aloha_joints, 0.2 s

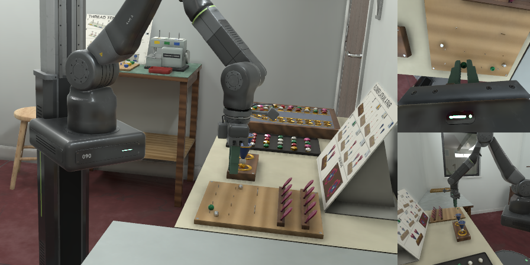R joints -23 47 86 0 47 -33, 557 142 77, 0 0 -100, 84 -55 0, 12. Torso joints 462. Base. Camera 1569 -740 538, -77 58 -27, 59 80 6
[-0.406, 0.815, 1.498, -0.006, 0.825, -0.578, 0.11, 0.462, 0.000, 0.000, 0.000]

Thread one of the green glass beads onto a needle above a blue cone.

[-0.514, 0.752, 1.562, 0.005, 0.828, -0.443, 0.00, 0.462, 0.000, 0.000, 0.000]
